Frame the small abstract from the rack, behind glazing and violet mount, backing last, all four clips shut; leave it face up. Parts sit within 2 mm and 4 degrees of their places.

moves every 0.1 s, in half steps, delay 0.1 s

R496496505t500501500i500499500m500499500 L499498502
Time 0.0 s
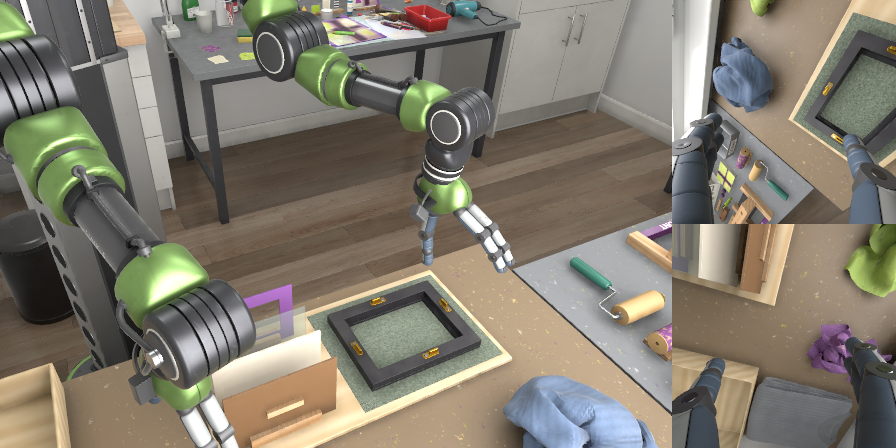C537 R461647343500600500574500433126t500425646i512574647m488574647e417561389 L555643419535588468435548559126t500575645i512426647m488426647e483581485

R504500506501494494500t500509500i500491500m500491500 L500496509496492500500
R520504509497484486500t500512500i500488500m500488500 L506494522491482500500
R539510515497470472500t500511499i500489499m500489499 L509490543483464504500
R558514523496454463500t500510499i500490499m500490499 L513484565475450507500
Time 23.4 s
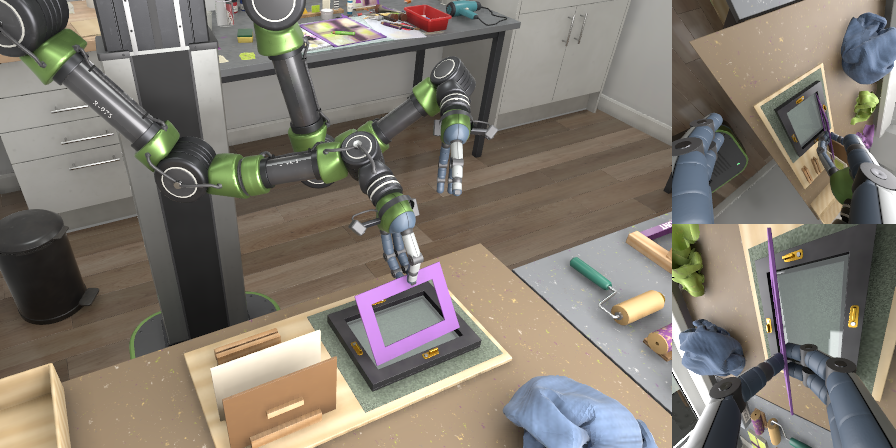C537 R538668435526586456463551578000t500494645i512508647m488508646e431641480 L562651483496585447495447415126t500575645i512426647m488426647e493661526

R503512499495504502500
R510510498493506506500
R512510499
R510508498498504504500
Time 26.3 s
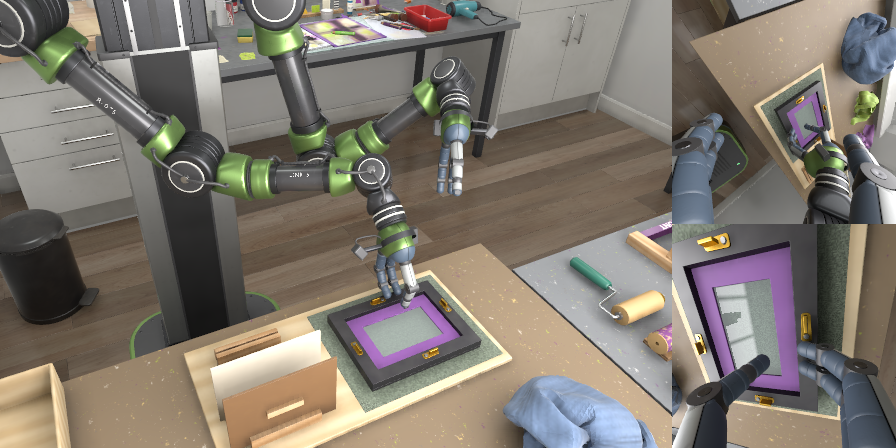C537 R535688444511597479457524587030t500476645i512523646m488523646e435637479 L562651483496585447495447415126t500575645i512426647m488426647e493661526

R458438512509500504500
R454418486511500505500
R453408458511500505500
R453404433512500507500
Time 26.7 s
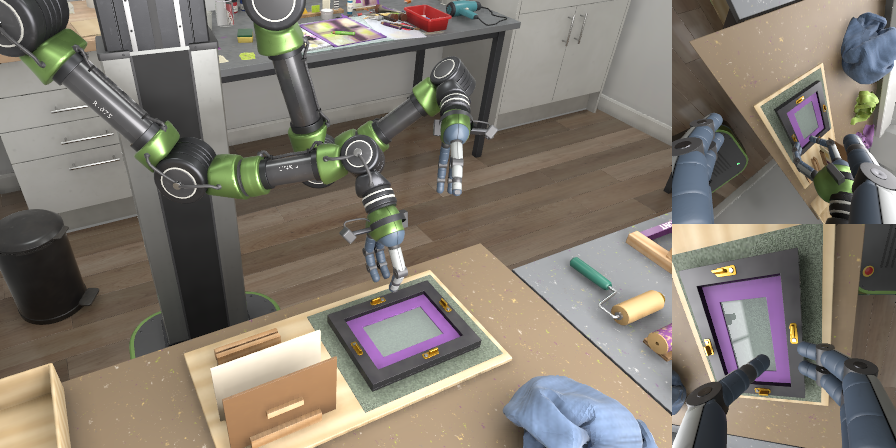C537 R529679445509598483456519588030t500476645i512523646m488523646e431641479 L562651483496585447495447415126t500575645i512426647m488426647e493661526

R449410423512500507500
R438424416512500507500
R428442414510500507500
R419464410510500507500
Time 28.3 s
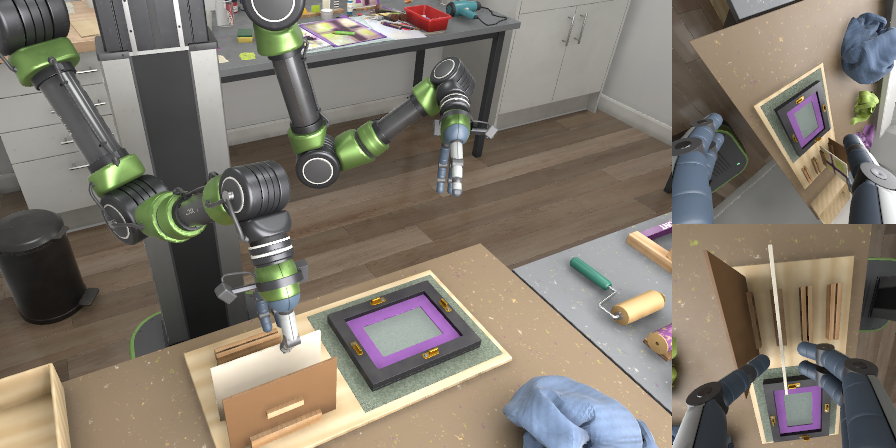C537 R483661393498600505455494589030t500476645i512523646m488523646e415645452 L562651483496585447495447415126t500575645i512426647m488426647e493661526

hold
R497518501t500503500i500496500m500497500
R498536499t500504500m500496500
R498542499i500496500m500496500
R498530499t500504500i500496500m500496500
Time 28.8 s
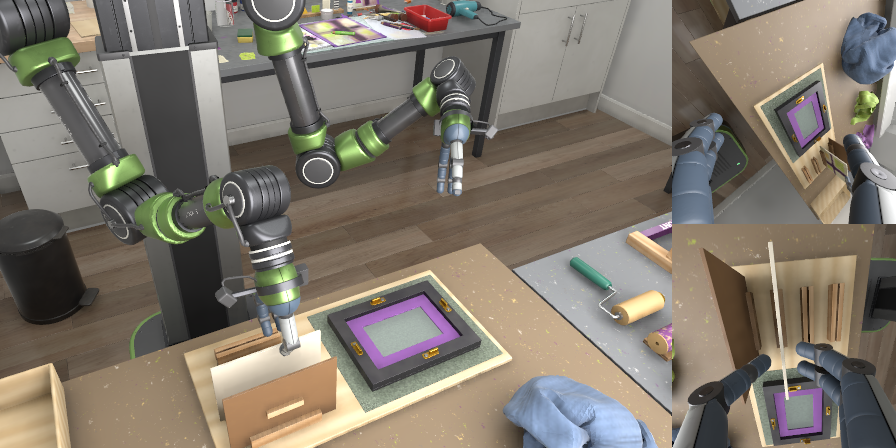C537 R483664393498600505455495589025t500478645i512520646m488521646e414646453 L562651483496585447495447415126t500575645i512426647m488426647e493661526

R497516501t500504500i500496500m500496500
Ri500496500m500496500
Rt500504500i500496500m500496500
Rt500504500i500496500m500496500
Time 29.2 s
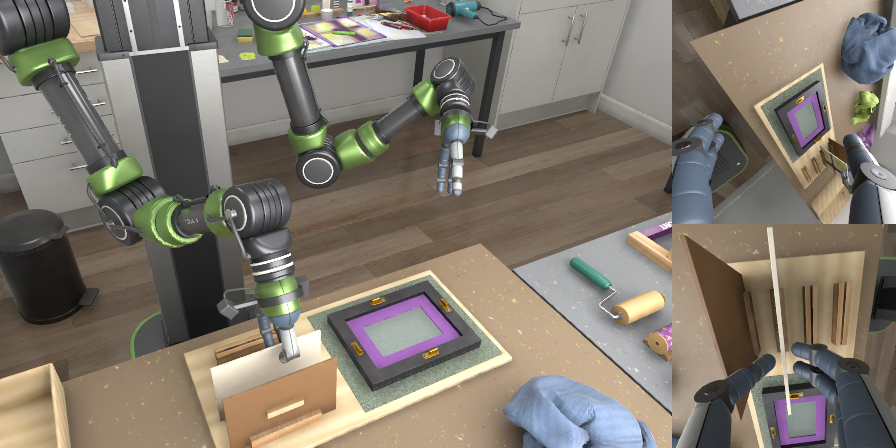C537 R483668393498600505455494589016t500483645i512516646m488516646e413647453 L562651483496585447495447415126t500575645i512426647m488426647e493661526

Rt500504500i500496500m500496500
R497496501t500504500i500495500m500496500
R497486501t500504500i500495500m500496500
R499470502t500504500i500495500m500496500
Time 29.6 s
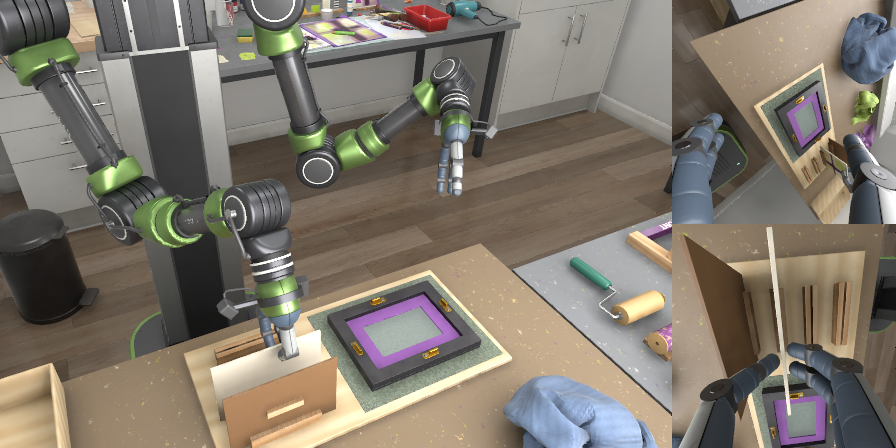C537 R483668393498600505455495589007t500487645i512511646m488512646e413647453 L562651483496585447495447415126t500575645i512426647m488426647e493661526

R503446503t500504500i500495500m500495500
R510432511497500501500t500499500i500499500m500495500
R538440532491500496500t500504498i500496498m500497499
R567462556485500494500t500515493i500488494m500491495
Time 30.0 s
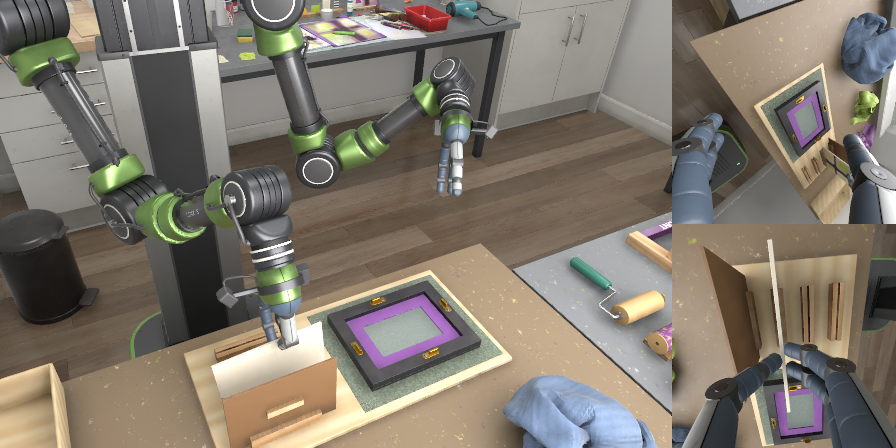C537 R484661394498600505456495589002t500489646i512508647m488508647e415645452 L562651483496585447495447415126t500575645i512426647m488426647e493661526

R591484572482500492500t500524487i500482491m500484492
R601494579480500491500t500525485i500480490m500481490
R602498582479500489500m500481490
R602500582479500489500t500523486i500479489
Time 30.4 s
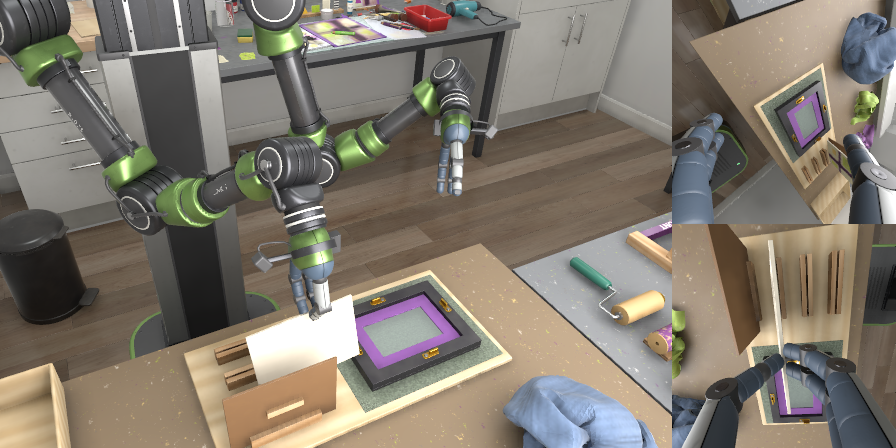C537 R495656402501600496455504589000t500492644i512507646m488507646e422643458 L562651483496585447495447415126t500575645i512426647m488426647e493661526

R601504583476500485500
R599510583474498484500
R595518583470498478500
R591524581467496477500
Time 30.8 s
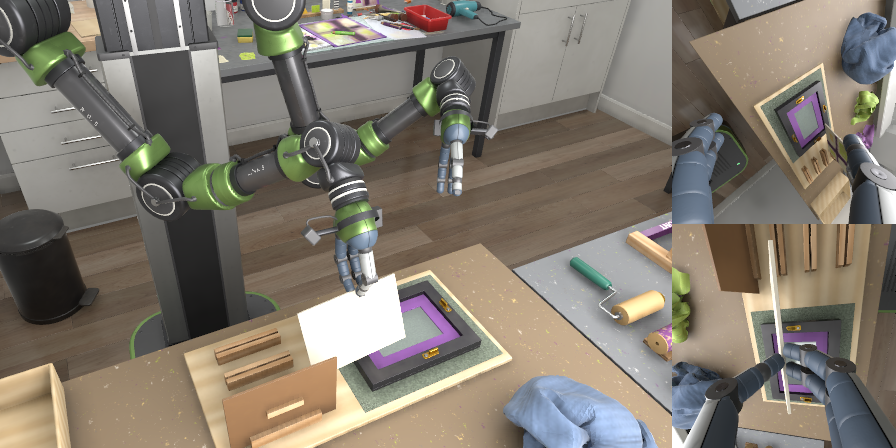C537 R516657418509598481456521588000t500492644i512507646m488507646e428642467 L562651483496585447495447415126t500575645i512426647m488426647e493661526

R582528577466496474500
R574528571467496475500
R557522555476498481500
R540514539482498486500
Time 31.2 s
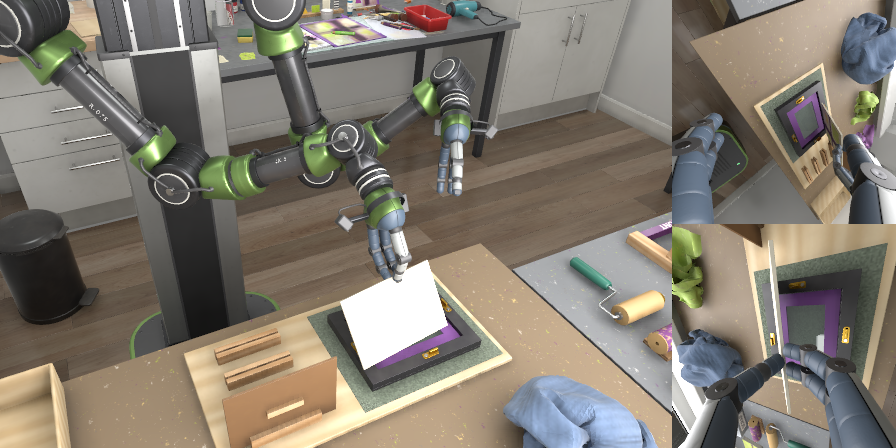C537 R532662430523590463459544580000t500492644i512507646m488507646e429642477 L562651483496585447495447415126t500575645i512426647m488426647e493661526

R520506520
hold
hold
hold
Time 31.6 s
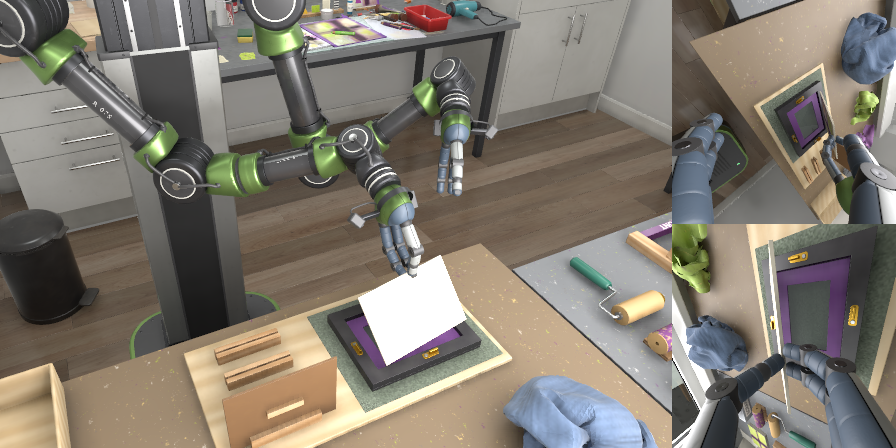C537 R537664435528585456461552576000t500492644i512507646m488507646e430642480 L562651483496585447495447415126t500575645i512426647m488426647e493661526

hold
R496498505499504508500
R494500508498508514500
R496504509498508514500
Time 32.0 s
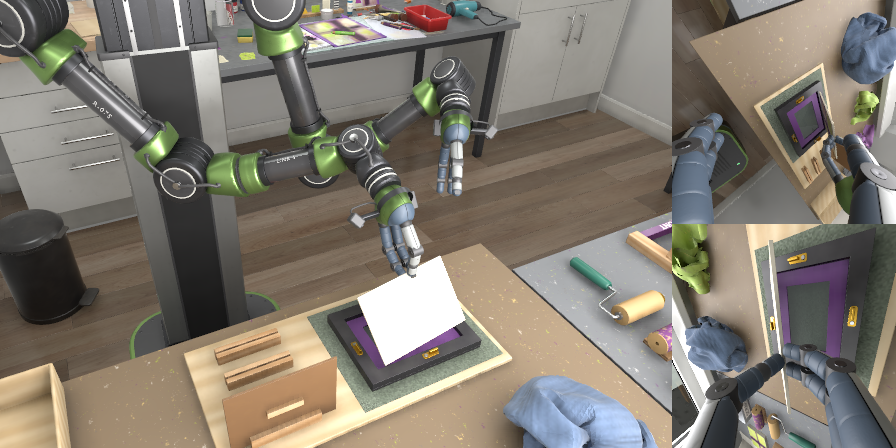C537 R537664435527585456461552576000t500492644i512507646m488507646e430642480 L562651483496585447495447415126t500575645i512426647m488426647e493661526

R498510505497506507500
R497514501
R496518498496500498500
R495516498496500500500
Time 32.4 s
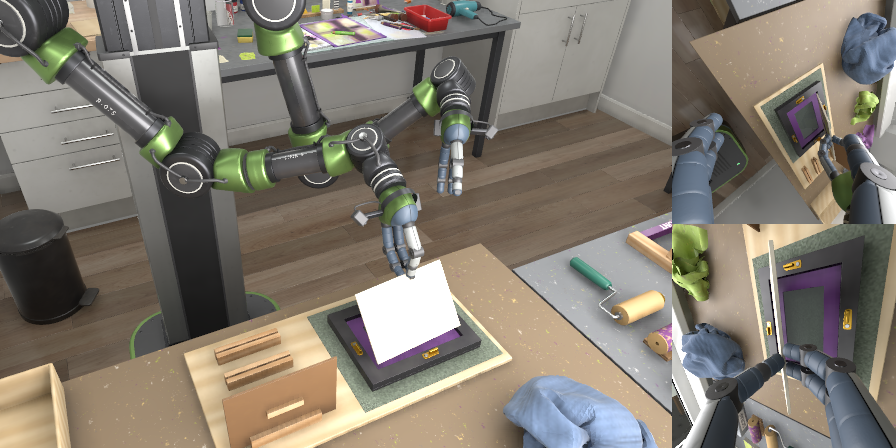C537 R537666436520586454461551577000t500492644i512507646m488507646e433639481 L562651483496585447495447415126t500575645i512426647m488426647e493661526

R496512498494502499500t500522487m500480489
R504510500495504502500
R511510500495506507500
R512506499
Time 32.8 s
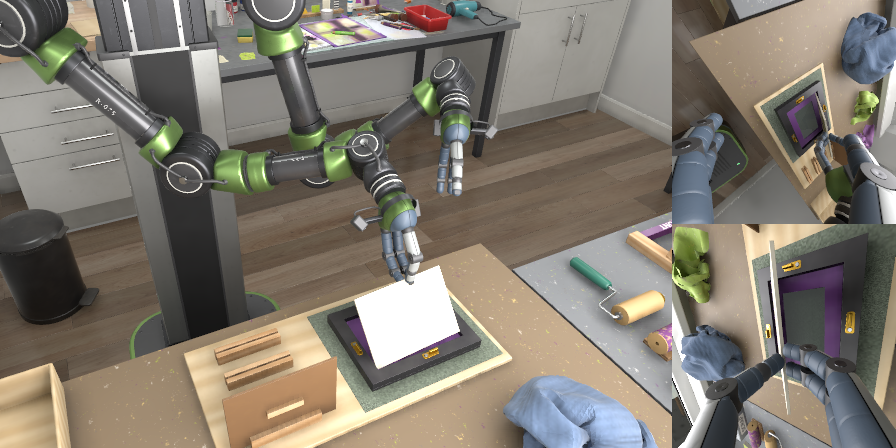C537 R537669435519585451462553576000t500492644i512507646m488507646e433639482 L562651483496585447495447415126t500575645i512426647m488426647e493661526

R509504500498504504500
hold
hold
hold
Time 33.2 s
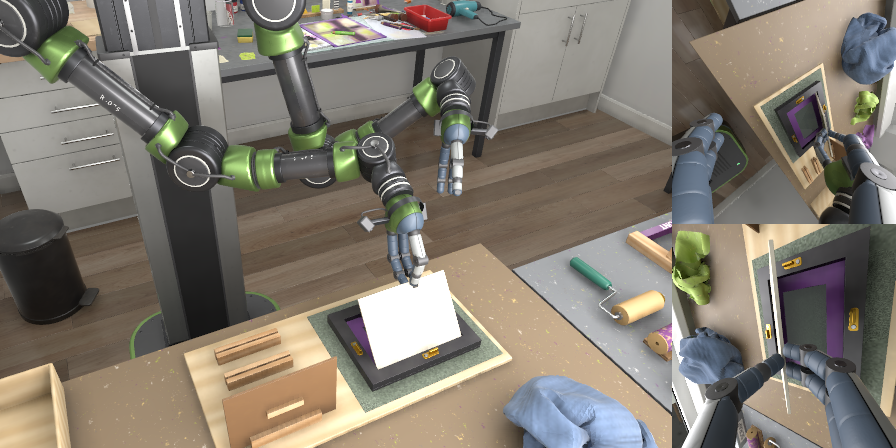C537 R539670435516585449462553576000t500492644i512507646m488507646e437636482 L562651483496585447495447415126t500575645i512426647m488426647e493661526

hold
R497500501502494495500t500517491i500484492m500485492
R495502502507490488500t500506498i500494498m500495498
R492508508510490491500t500499500i500501500m500501500
R489514510512496497500t500498500i500502500m500502500
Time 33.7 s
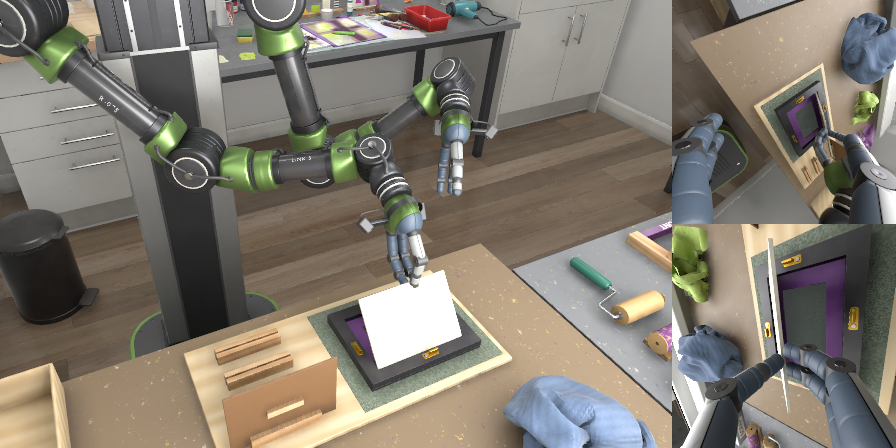C537 R539670435519585451462552576000t500491644i512507646m488507646e435638481 L562651483496585447495447415126t500575645i512426647m488426647e493661526

R490524513512498503500t500497500i500503500m500503500
R491534516515500506500t500496500i500504500m500503500
R490540518516500507500t500487501i500514500m500513500
R491542516516500507500t500489501
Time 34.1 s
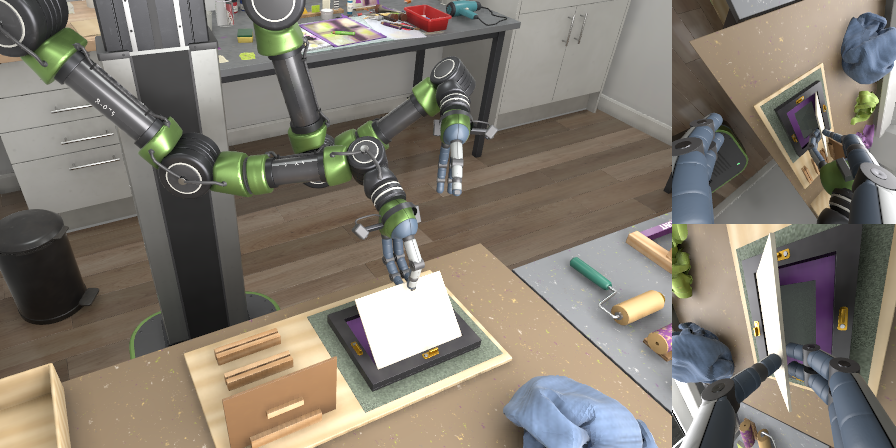C537 R538673437521588457461548579004t500489644i512510647m488510646e433639481 L562651483496585447495447415126t500575645i512426647m488426647e493661526

R490544513516500507500i500509500
R491544511514500508500t500497500
R494540508514500508500
R495536507513500506500t500499500
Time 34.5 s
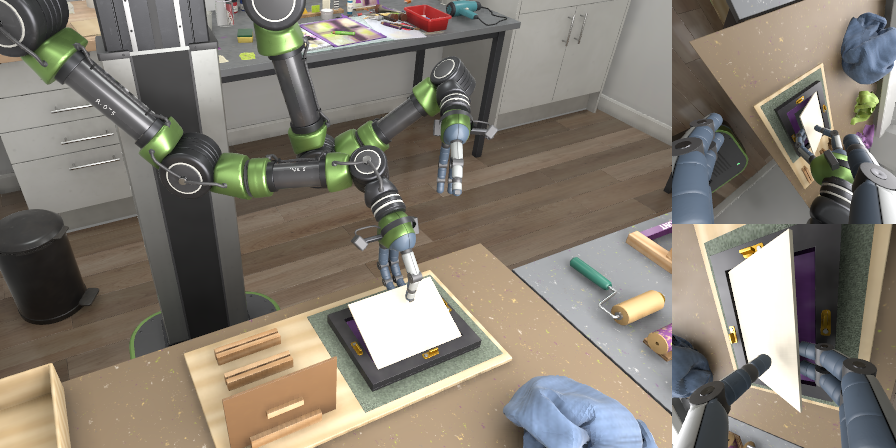C537 R536682440516593467458537583028t500477645i512523647m488522647e433639480 L562651483496585447495447415126t500575645i512426647m488426647e493661526

R496528505509500504500
R497520503507500503500
R496510505505500502500
R495502507507500503500
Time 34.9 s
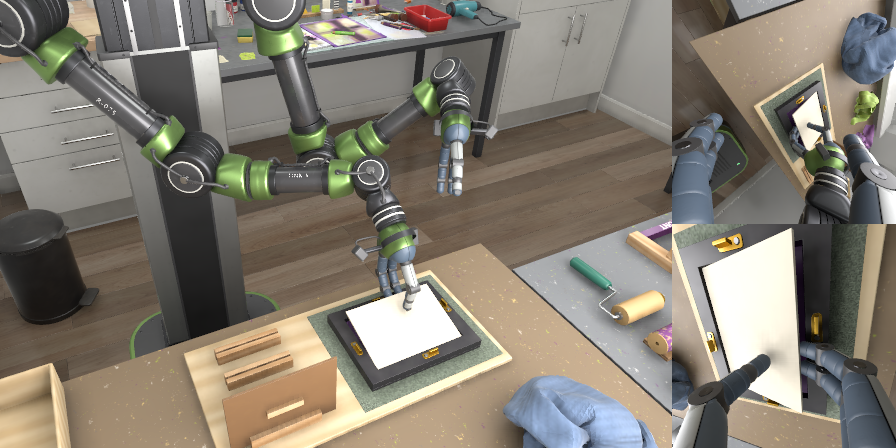C537 R536688441513595473457530585029t500476645i512523647m488523647e435638479 L562651483496585447495447415126t500575645i512426647m488426647e493661526

R493496510507500503500
R492492514507500503500
R486486518505500502500
R480478522505500502500
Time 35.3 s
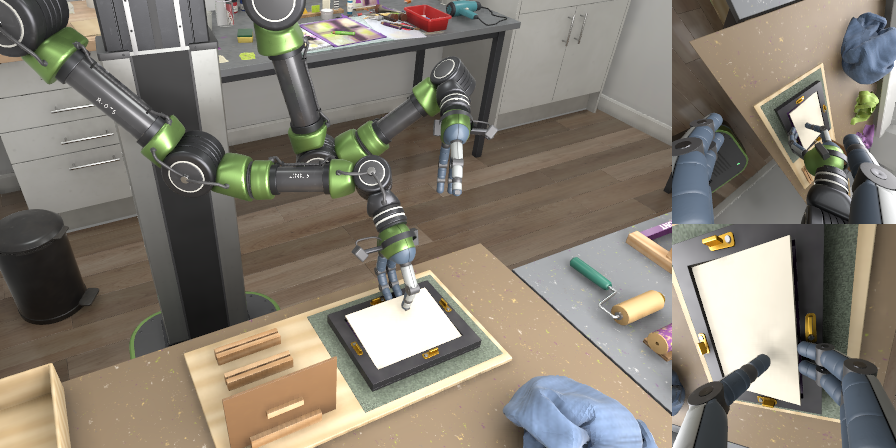C537 R535688442511597477457526586029t500476645i512523647m488523647e435637479 L562651483496585447495447415126t500575645i512426647m488426647e493661526

R469456517507500503500
R458430506509500504500
R451410477511500505500
R451402448512500507500
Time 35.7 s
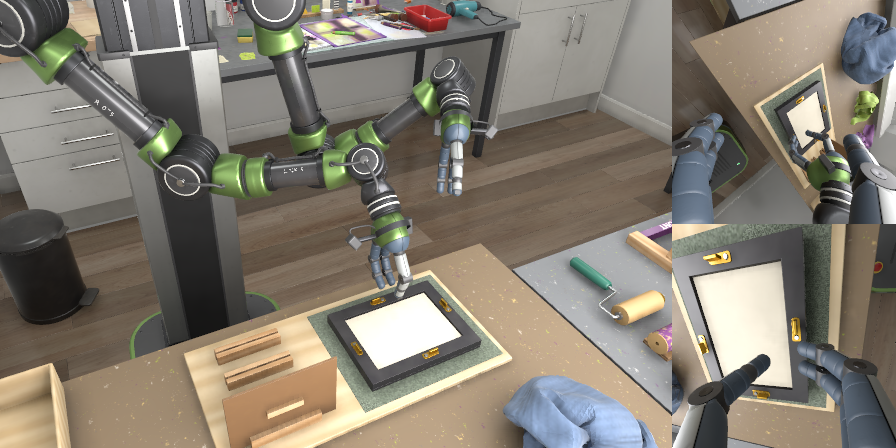C537 R531682445509598481456521587029t500476645i512523647m488523647e432640479 L562651483496585447495447415126t500575645i512426647m488426647e493661526

R450402426512500507500
R447410411512500507500
R440430402512500507500
R435448393511500505500
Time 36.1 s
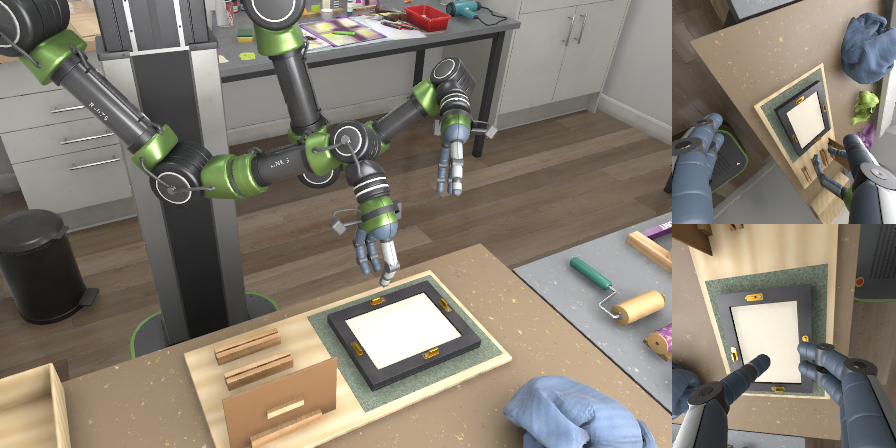C537 R523667437506599487456514589029t500476645i512523647m488523647e431640473 L562651483496585447495447415126t500575645i512426647m488426647e493661526

R431472389511500505500
R430486385509500504500
R429496384508500506500
R429498384508500506500
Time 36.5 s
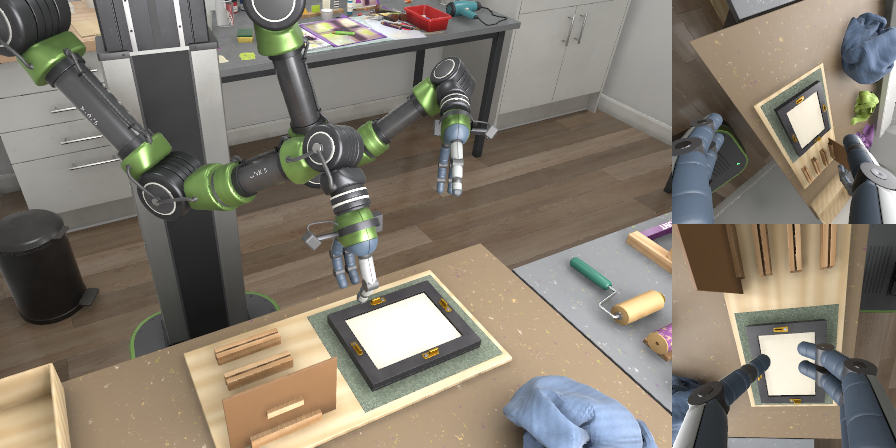C537 R511659416503600495455506589029t500476645i512523647m488523647e428640463 L562651483496585447495447415126t500575645i512426647m488426647e493661526

R429498384508500506500
R429498384509500504500
R432500390507500503500
R437502400507500503500
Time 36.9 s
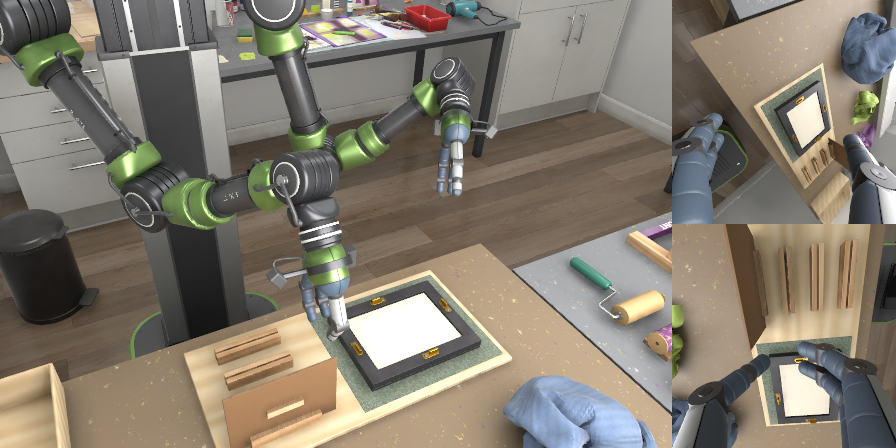C537 R499659395499600500455499589029t500476645i512523647m488523647e424639452 L562651483496585447495447415126t500575645i512426647m488426647e493661526

R453508427
R469512451
R484510478
R492504492500500500500
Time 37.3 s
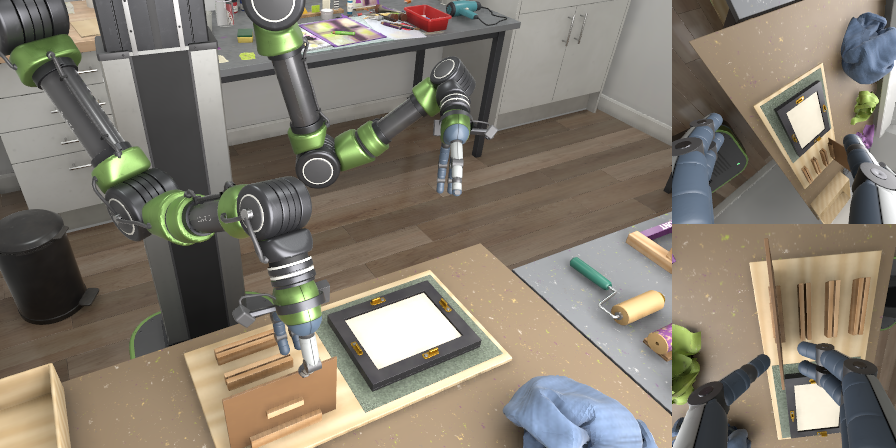C537 R491660382498600504455495589029t500476645i512523647m488523647e421637444 L562651483496585447495447415126t500575645i512426647m488426647e493661526

L497498501
hold
hold
R497518501500502500500t500505500i500495500m500495500
R497536501
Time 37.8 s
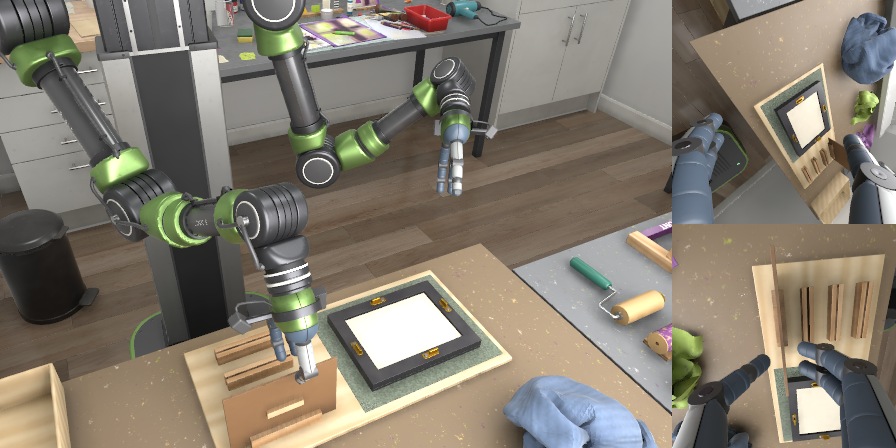C537 R490661380498600504455495589029t500477645i512523647m488523647e421637444 L562651483496585447495447415126t500575645i512426647m488426647e493661526

R497542503t500505500i500495500m500495500
R497530501t500505500i500495500m500495500
R497514501t500505500i500495500m500495500
Rt500505500i500495500m500495500
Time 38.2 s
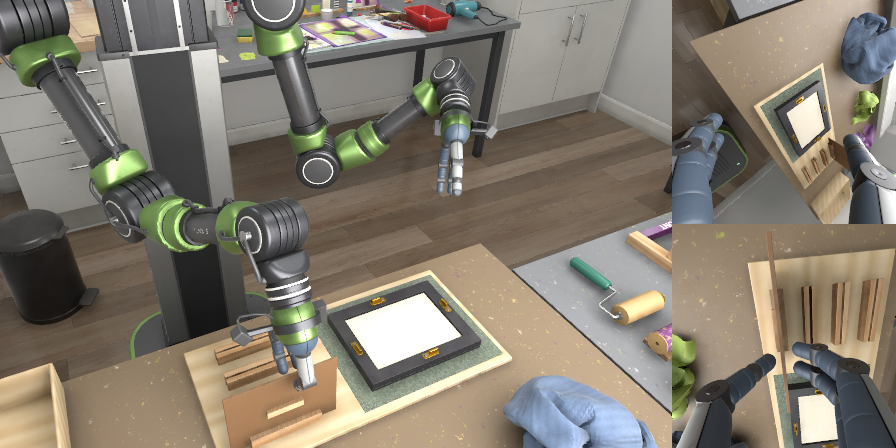C537 R490667380497600504456495590018t500482645i512517647m488517647e420639445 L562651483496585447495447415126t500575645i512426647m488426647e493661526

Rt500505500i500494500m500495500
Rt500505500i500494500m500495500
Rt500505500i500494500m500495500
R497496501t500505500i500494500m500495500
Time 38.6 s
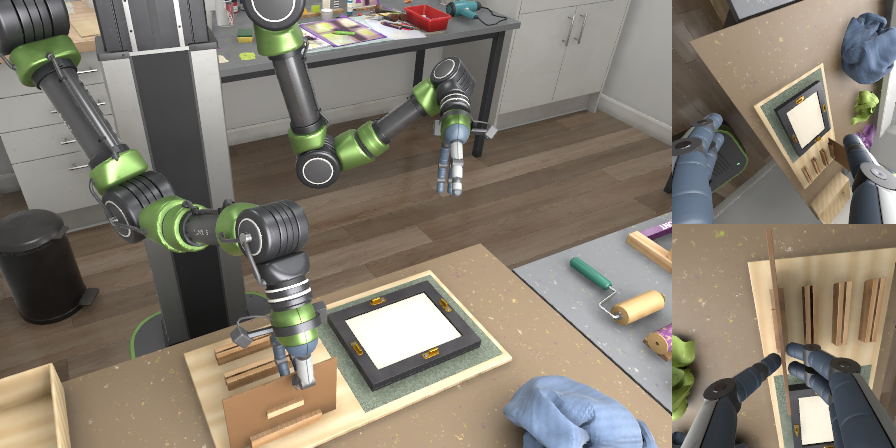C537 R490668380498600504456495590004t500489645i512510647m488510647e419639445 L562651483496585447495447415126t500575645i512426647m488426647e493661526

R497484501t500501500i500497500m500495500
R499470502t500505497i500495497m500496498
R504444506t500516491i500488493m500489494
R512428516496500498500t500525485i500481490m500483490
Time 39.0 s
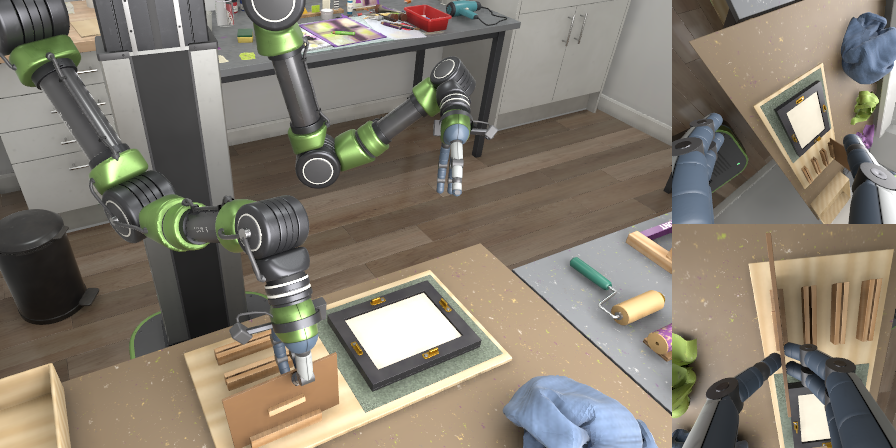C537 R490665380498600504456495590000t500491645i512508647m488508647e420638445 L562651483496585447495447415126t500575645i512426647m488426647e493661526

R535438544491500496500t500526485i500480490m500481490
R562464573485500494500t500524485
R581486594482500490500t500524486i500480489
R589496602481500489500
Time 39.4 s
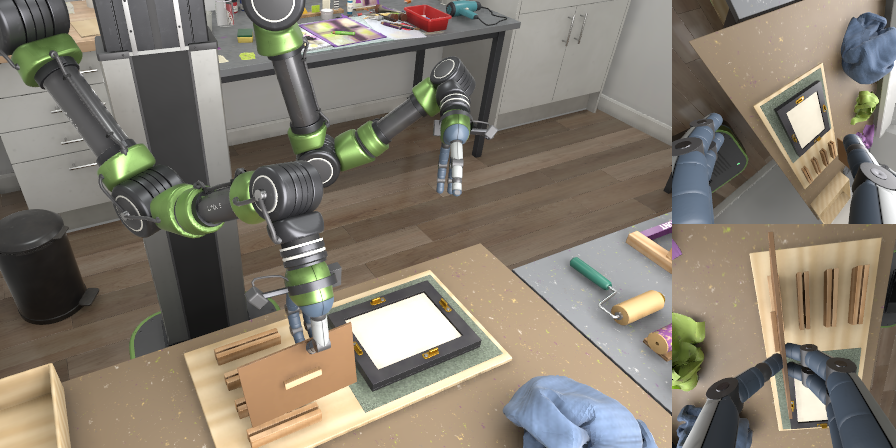C537 R497656388500600499456501590000t500493644i512507646m488507646e424637447 L562651483496585447495447415126t500575645i512426647m488426647e493661526

R590500603481500489500
R590502603481500489500
R588504604477498488500
R585508605474498484500
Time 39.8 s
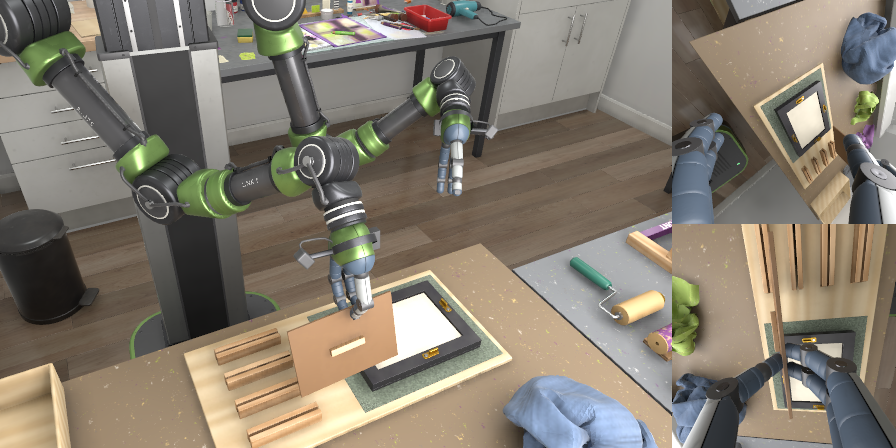C537 R513657405506599487456514589000t500493644i512507646m488507646e428638458 L562651483496585447495447415126t500575645i512426647m488426647e493661526

R579518609469498480500
R575524607467498477500
R570528605466496474500
R563528595467496475500
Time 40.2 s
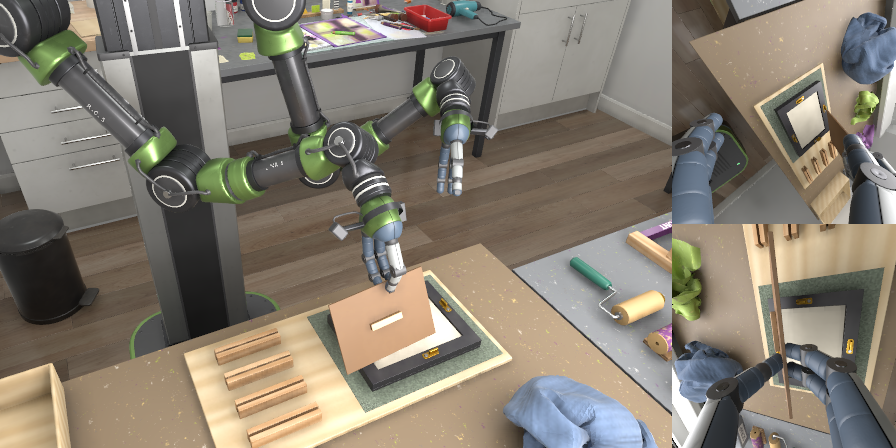C537 R528660423517594469458535584000t500493644i512507646m488507646e430640471 L562651483496585447495447415126t500575645i512426647m488426647e493661526

R548522575476496481500
R532516551484498486500
R515506526491498492500
hold
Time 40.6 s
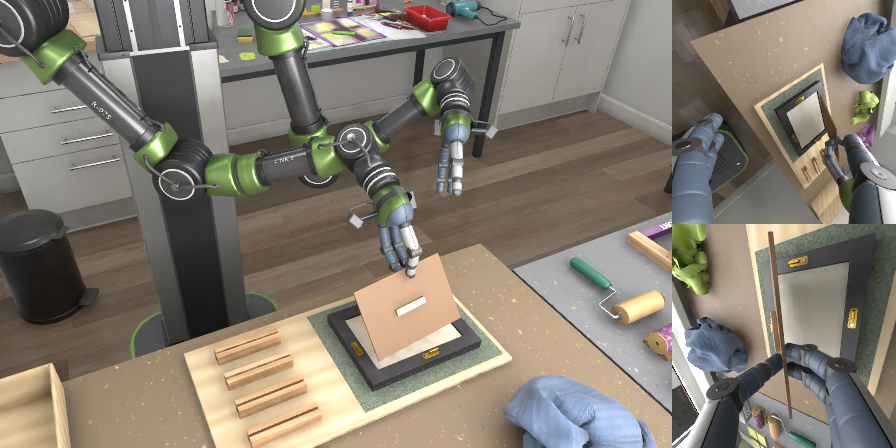C537 R536663434527586458461550577000t500493644i512507646m488507646e430642480 L562651483496585447495447415126t500575645i512426647m488426647e493661526

R498498504498500499500
hold
hold
R498506499499504506500
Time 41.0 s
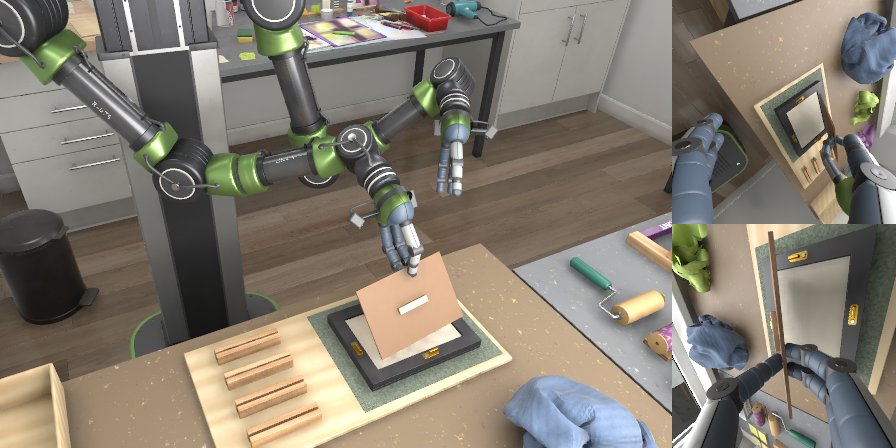C537 R537664435529585456462552576000t500493644i512507646m488507646e430642480 L562651483496585447495447415126t500575645i512426647m488426647e493661526

R499512497498506510500
R499516497496506509500
R498516499
R497514501
